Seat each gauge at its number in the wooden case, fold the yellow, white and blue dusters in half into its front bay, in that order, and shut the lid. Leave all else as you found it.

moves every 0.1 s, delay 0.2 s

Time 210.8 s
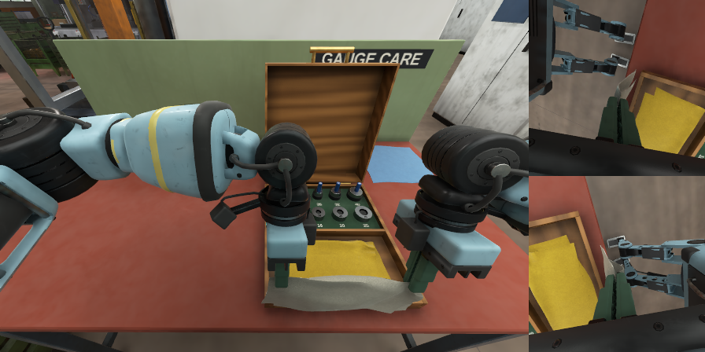C541 R566586280500595468500468405002e634549269 L512586281499594467500533594002e433536301 E500541

R514518496 L513517495499499499500
R506513498 L505513498
R501507500 L502507499
R500503500
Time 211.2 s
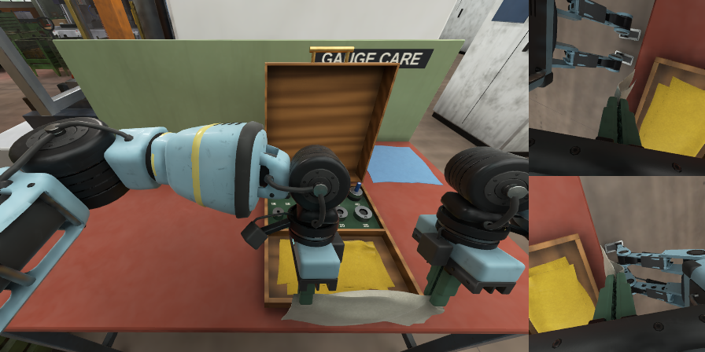C541 R574594277500594466500466406002e641552258 L520593277500594465500535594002e443541302 E500541

L500501500
hold
hold
hold
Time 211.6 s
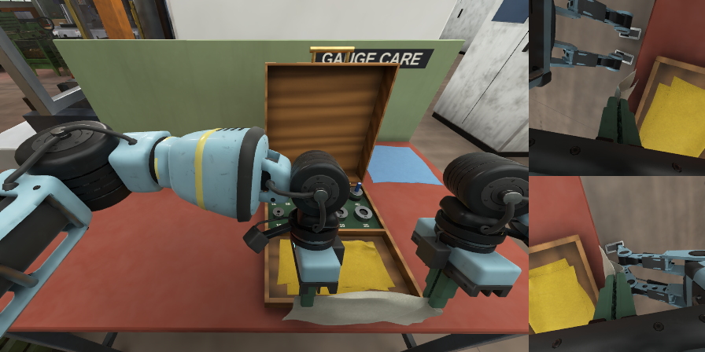C541 R575594277500594466500466406002e641552257 L521594277500594466500534594002e443541302 E500541

hold
hold
hold
hold
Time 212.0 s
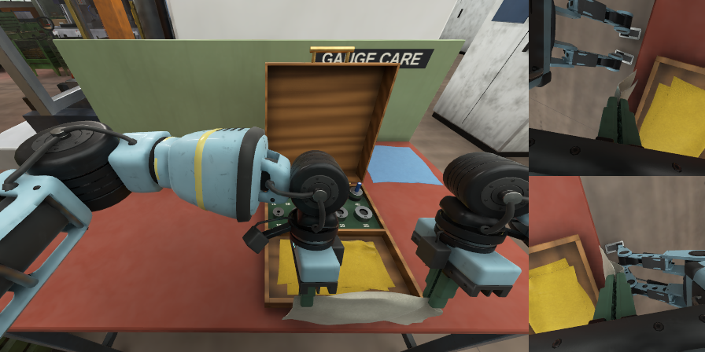C541 R575594277500594466500466406002e641552257 L521594277500594466500534594002e443541302 E500541

hold
hold
R500502503 L500501503
R500504506 L500504506
R500506509 L500507509
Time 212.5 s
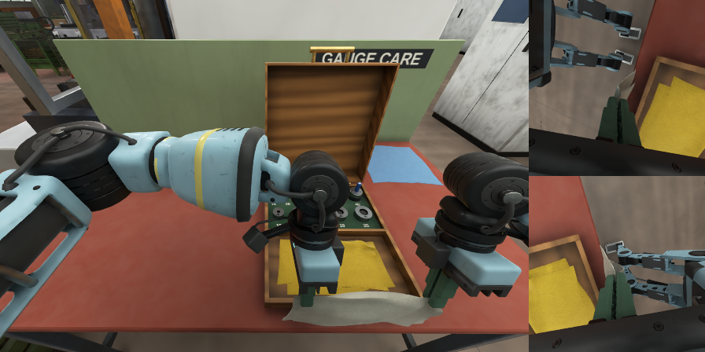C541 R575594277500594466500466406002e641552258 L521594277500594466500534594002e443541302 E500541

R501508511 L500509511
R501509512 L500509512
R500509512 L500509513
R500508512 L500510512
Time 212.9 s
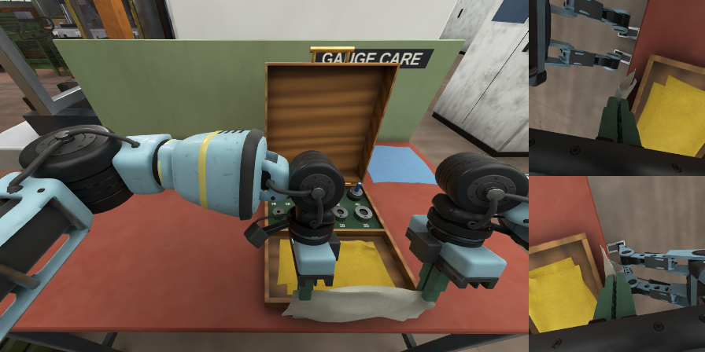C541 R575597282500594466500466406002e640554260 L521597281500594465500535594002e443544302 E500541

R500509512 L500510512
R500510511 L500510511
R500511510e496501505 L500511511501500500500
R500511510 L500512510
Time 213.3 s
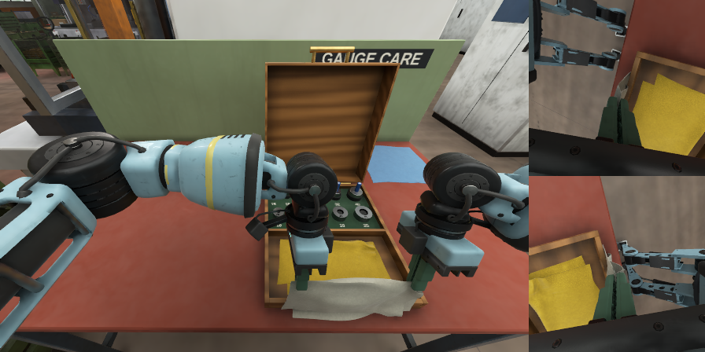C541 R575601287500594466500466406002e638556262 L521601287500594465500535594002e443546302 E500541

R500511510 L500512509
R500513509 L500513509
R501512509 L500512510
R500512509 L499512509
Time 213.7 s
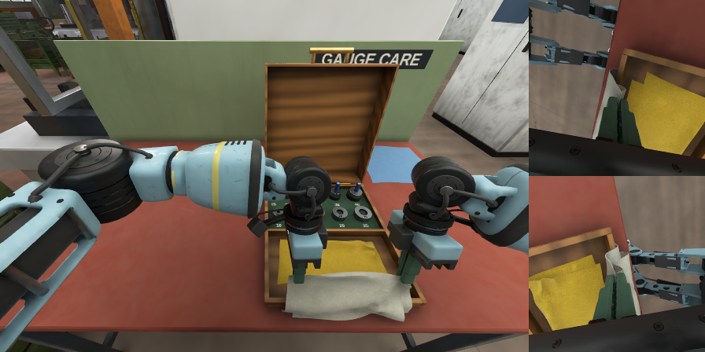C541 R575607291500594466500466406002e636557264 L521607291500594466500534594002e444549302 E500541

R500512509 L499512509
R500512510 L500511510
R500511511 L500511510
R500511511 L500511511
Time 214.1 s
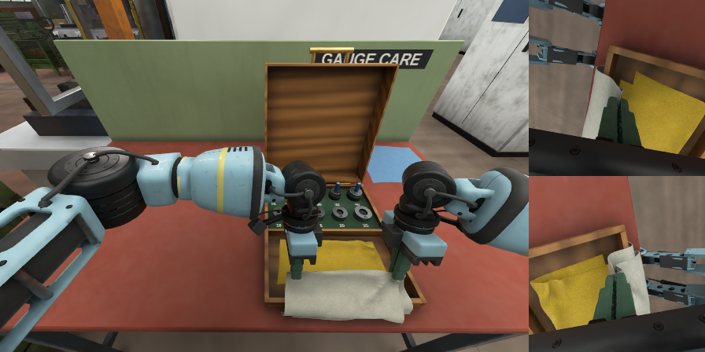C541 R575612295500594466500466406002e635559266 L520612295500594466500534594002e444551302 E500541

R500510511 L500510511
R501509511 L500509512
R501509512 L500508512
R500509513 L500508513
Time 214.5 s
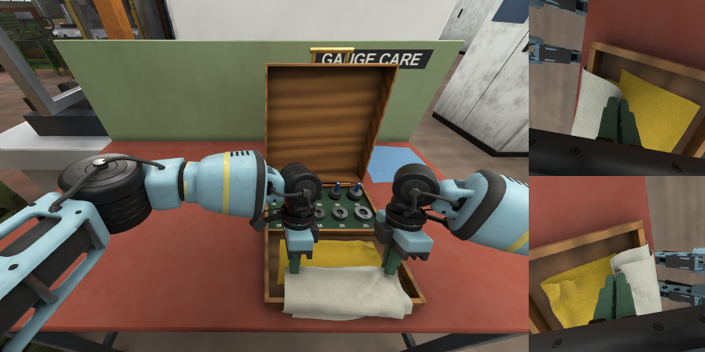C541 R575617301500594466500466406002e633562269 L521617300500594466500534594002e446555302 E500541

R500507514501499499500 L500507514501500500500
R500505514 L500505514
R500504515502500500500 L500503515502500500500
R500503515 L500503516503500500500
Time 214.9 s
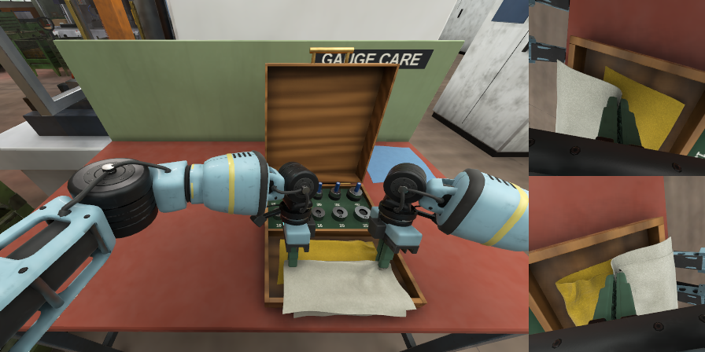C541 R575620306501594466500466406002e630563272 L521620306500594466500534594002e448556301 E500541

R500502515503500500500 L500502516503500500500
R500502516504500500500 L500502516504500500500
R500501517505500500500 L500502516505500500500
R500501516506500500500 L500501516506500500500
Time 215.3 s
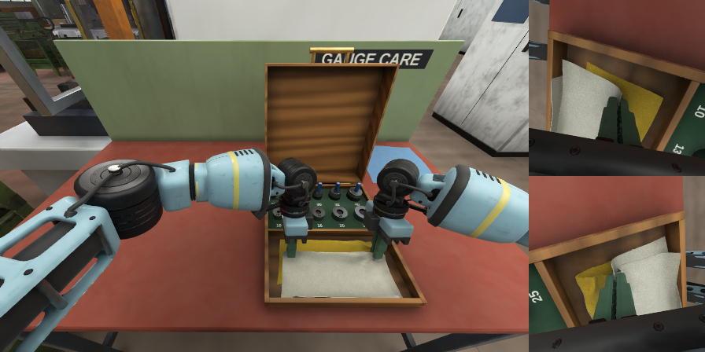C541 R575622313500595470500470405002e627564274 L521621313500595470500530595002e450556301 E500541

R500501515506500500500 L500501514506500500500
R500500511505500500500 L500501511504500500500
R500500507 L500501507503500500500
L500500503
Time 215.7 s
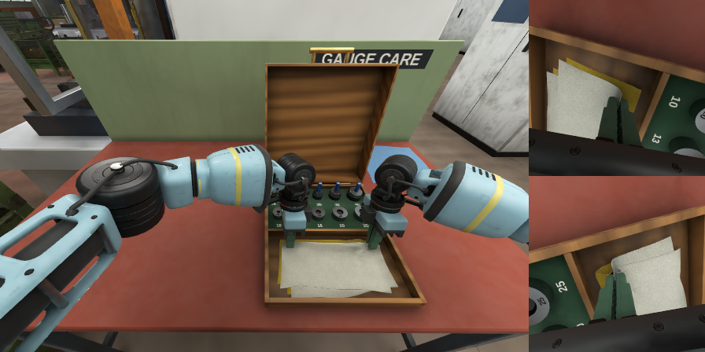C541 R575622320500597477500477403002e626564275 L521622320500597478500522597002e451555301 E500541

hold
R500500500
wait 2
R500500500501500500514 L500500501500500500513
hold
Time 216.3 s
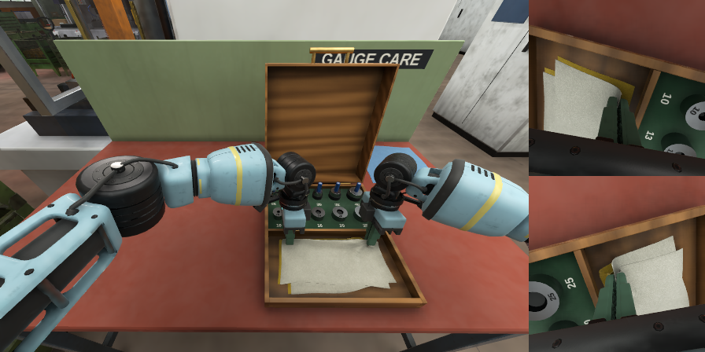C541 R575622321500598479500479402002e626564275 L521622321500598479500521598002e451555301 E500541

L500500500
hold
hold
hold
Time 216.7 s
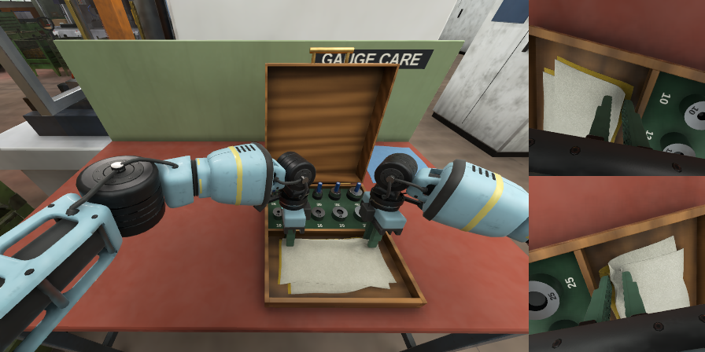C541 R575622321500598480500480402016e627564275 L521622321500598479500521598015e451555301 E500541

R500492502 L500492501
R500483503500500500504e500490503 L499483503500501500504
R500473504501502500500 L497474504501502500500
R500468503501505500505 L495469503502505500506
R499466500503510500500 L490467500503510500500
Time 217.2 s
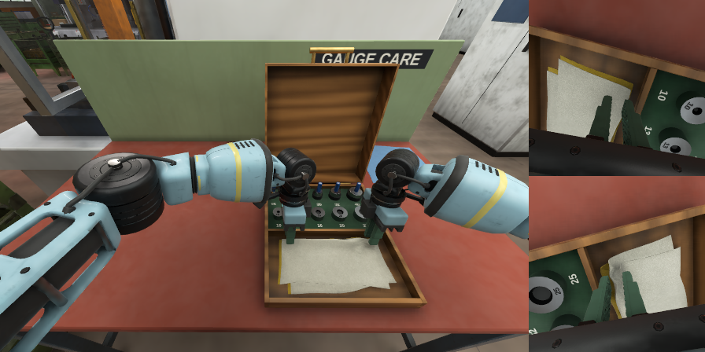C541 R575617322500598480499480402020e627560276 L520617322500598480501520598019e450551301 E500541

R498469498505514499505 L485470498505514499505
R496473498506515499500 L483473496506515499500
R494477498506516499503 L481477496505516499500
R494485499504516499500 L478484495503516499500e476486499
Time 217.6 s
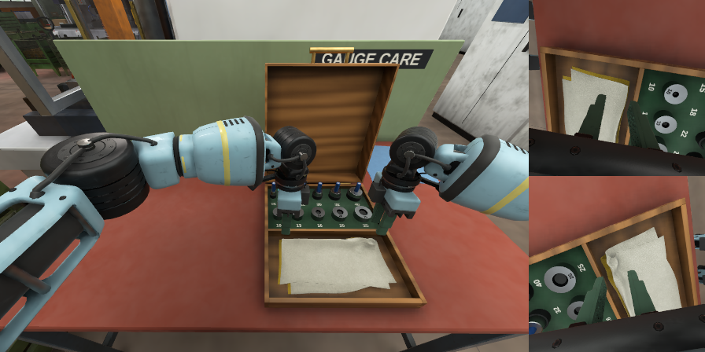C541 R574603322498599486483486402030e629555274 L515603322498599486517514598031e443542302 E500541

R495492501502516499500 L476491495502516499505e474490498
R495495502501517499500 L475495495501517499500
R495496502501517499505 L474497495501517499500
R495497501501517499500 L474497495501517499500
